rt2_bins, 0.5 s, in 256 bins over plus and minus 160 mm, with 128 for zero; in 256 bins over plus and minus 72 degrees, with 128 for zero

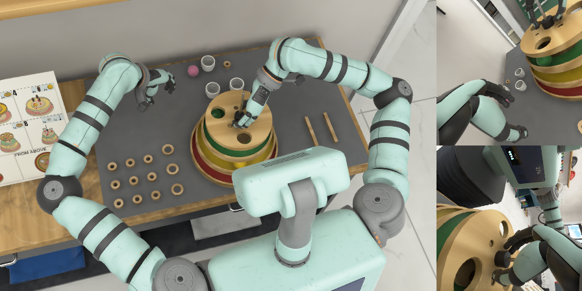R 479 -64 198, 30 36 -88, -78 63 0, 37, tips 12 14 105, 20 64 105, 6 64 105. L 612 106 183, 0 0 -100, -39 92 0, 44, tips 12 -11 105, 20 -68 106, 5 -67 105. Base. Camera -42 256 1226, 40 -20 -89, -36 -93 5

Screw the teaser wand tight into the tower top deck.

0 128 128 128 129 127 130 168 128 133 128 128 124 128 128 123 128 128 128 128 128 128 128 116 128 128 128 128 128 128 128 128 128 128 128 128
